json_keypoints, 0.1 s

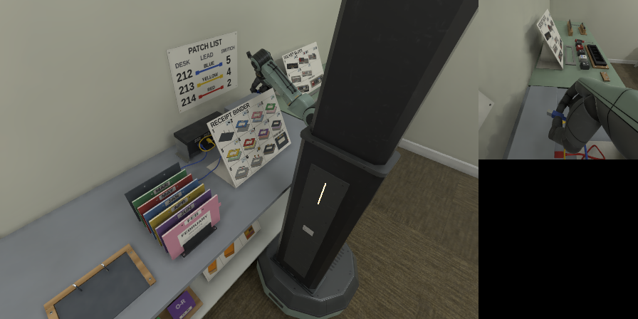R 158 597 986, -10 49 -87, 94 -25 -24, 1, tips 24 40 128, 25 66 131, 8 55 75, -13 52 67. Base. Camera -720 -151 1552, 52 52 -67, 71 -71 0
{"arm": {"points": [169.6, 538.6, 1090.5, 148.3, 599.6, 988.8, 168.0, 594.4, 983.7], "thumb": [23.6, 40.3, 127.9], "index": [25.1, 66.4, 130.7], "middle": [8.1, 54.7, 75.0], "ring": [-13.5, 51.5, 66.8]}, "base": [0.0, 0.0, 0.000]}

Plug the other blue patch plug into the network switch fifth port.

{"arm": {"points": [215.2, 523.9, 1074.6, 168.9, 586.9, 983.0, 186.2, 583.0, 973.7], "thumb": [26.6, 54.3, 120.9], "index": [28.1, 52.4, 122.7], "middle": [8.2, 54.4, 74.6], "ring": [-13.5, 51.5, 66.9]}, "base": [0.1, 0.0, 0.000]}
